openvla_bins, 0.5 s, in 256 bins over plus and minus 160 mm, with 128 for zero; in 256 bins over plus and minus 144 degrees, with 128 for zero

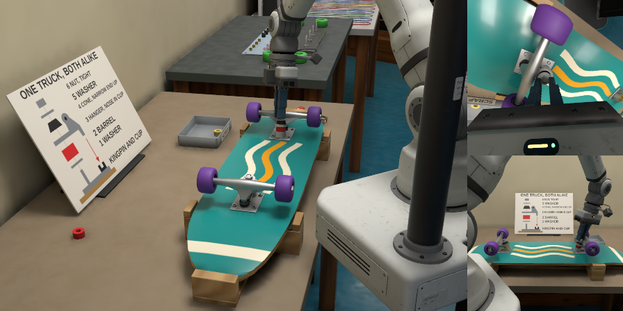R 118 -107 1471, -4 98 19, 25 20 -95, 13. Base. Camera 1489, -3 -90 -43

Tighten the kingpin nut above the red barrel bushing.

128 125 126 128 120 127 65 128 128 128
